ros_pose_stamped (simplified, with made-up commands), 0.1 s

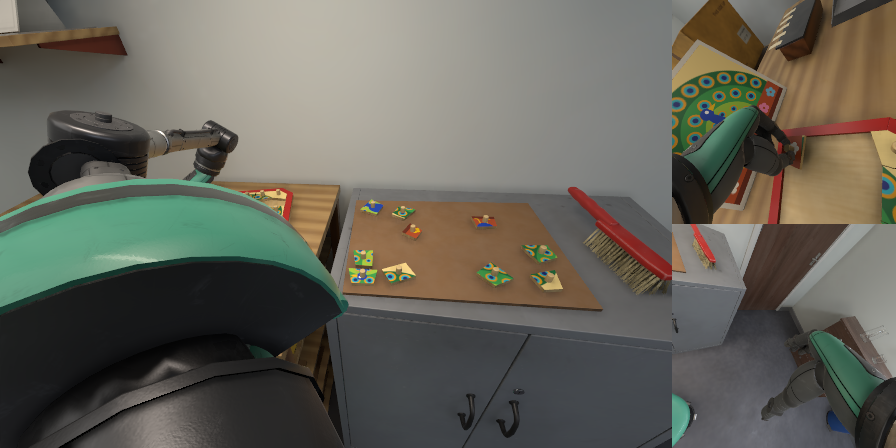R 320 -300 1205, 0 0 -100, 100 0 0, 96, tips 15 -12 123, 21 106 124, 4 106 125, -13 107 122, -28 104 102. L 49 795 949, -2 1 -100, 100 -1 -2, 2, tips 16 -33 124, 16 -56 126, 7 -44 66, -10 -42 59, -21 -41 53. Base. Head 60 35. Camera 79 77 1359, 36 71 -60, 86 -50 -7
right_pose: {position: {x: 0.3196, y: -0.3003, z: 1.2047}, orientation: {x: -0.707, y: -0.707, z: 0.003, w: 0.000}}
right_gripper: {position: 0.0960}
right_thumb: {thumb_x: 0.0150, thumb_y: -0.0121, thumb_z: 0.1231}
right_index: {index_x: 0.0211, index_y: 0.1057, index_z: 0.1242}
right_middle: {middle_x: 0.0040, middle_y: 0.1063, middle_z: 0.1253}
right_ring: {ring_x: -0.0125, ring_y: 0.1067, ring_z: 0.1216}
right_little: {little_x: -0.0281, little_y: 0.1044, little_z: 0.1022}
left_pose: {position: {x: 0.0492, y: 0.7946, z: 0.9488}, orientation: {x: -0.710, y: -0.704, z: 0.005, w: 0.010}}
left_gripper: {position: 0.0017}
left_thumb: {thumb_x: 0.0156, thumb_y: -0.0335, thumb_z: 0.1240}
left_index: {index_x: 0.0162, index_y: -0.0561, index_z: 0.1255}
left_middle: {middle_x: 0.0067, middle_y: -0.0443, middle_z: 0.0665}
left_ring: {ring_x: -0.0101, ring_y: -0.0418, ring_z: 0.0591}
left_little: {little_x: -0.0214, little_y: -0.0406, little_z: 0.0534}
base: {forward: 0.0000, left: 0.0000, turn_left: 0.000}
head: {pan: 1.049, tilt: 0.606}

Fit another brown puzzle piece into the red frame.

right_pose: {position: {x: 0.3196, y: -0.3004, z: 1.2046}, orientation: {x: -0.707, y: -0.707, z: 0.003, w: 0.000}}
right_thumb: {thumb_x: 0.0149, thumb_y: -0.0120, thumb_z: 0.1231}
right_index: {index_x: 0.0211, index_y: 0.1056, index_z: 0.1243}
right_ring: {ring_x: -0.0126, ring_y: 0.1067, ring_z: 0.1216}
left_pose: {position: {x: 0.0482, y: 0.7941, z: 0.9434}, orientation: {x: -0.710, y: -0.704, z: 0.005, w: 0.010}}
left_gripper: {position: 0.0000}
left_thumb: {thumb_x: 0.0160, thumb_y: -0.0394, thumb_z: 0.1223}
left_index: {index_x: 0.0170, index_y: -0.0500, index_z: 0.1234}
left_middle: {middle_x: 0.0067, middle_y: -0.0444, middle_z: 0.0670}
left_ring: {ring_x: -0.0105, ring_y: -0.0414, ring_z: 0.0587}
left_little: {little_x: -0.0209, little_y: -0.0405, little_z: 0.0534}
base: {forward: 0.0001, left: 0.0000, turn_left: 0.000}
head: {pan: 1.048, tilt: 0.606}
